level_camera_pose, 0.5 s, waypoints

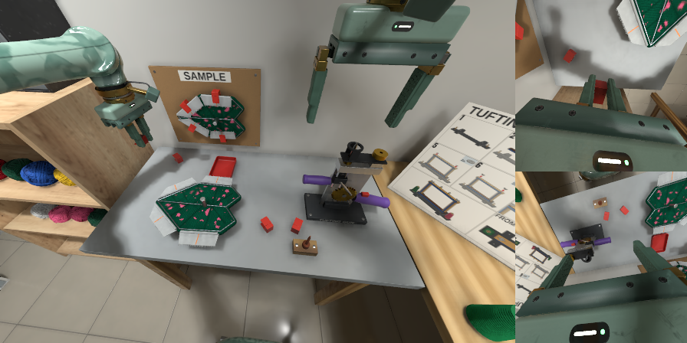R 143 132 242, 0 100 0, -100 0 10, 110. L -328 302 412, -1 100 0, -27 0 -96, 21. Base. Head 5 47. Camera 476, 0 73 69, 100 0 0
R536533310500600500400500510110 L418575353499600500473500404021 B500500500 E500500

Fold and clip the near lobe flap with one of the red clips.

L439577327500600499424500435000
